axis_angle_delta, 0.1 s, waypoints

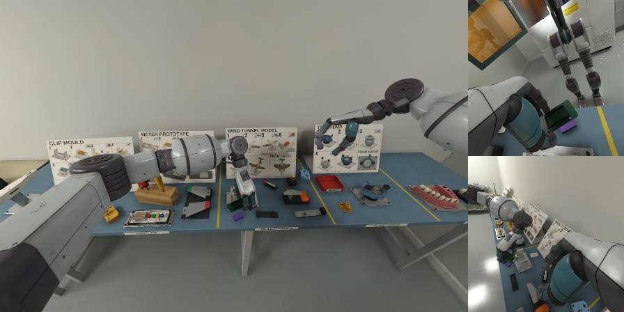R 615 -385 347, -29 30 -91, 72 69 0, 34, tips 21 31 153, 30 86 154, 6 86 154. L 562 -60 100, -1 0 -100, 91 42 -1, 42, tips 21 -24 154, 30 -86 155, 6 -86 155. Base. Camera 134 -3 688, 79 -3 -61, -4 -100 0

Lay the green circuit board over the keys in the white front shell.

right position: 0.0 0.0 -0.2; rotation: -0.36 0.93 0.12 0.1; gripper: 3.4; thumb: 0.0 0.0 0.0
left position: -0.1 3.9 0.3; rotation: -0.01 0.02 1.00 13.9; gripper: 2.7; thumb: 0.0 -0.9 -0.1; index: 0.0 0.5 -0.1; middle: 0.0 0.3 -0.1
base: 0.0 0.1 0.0
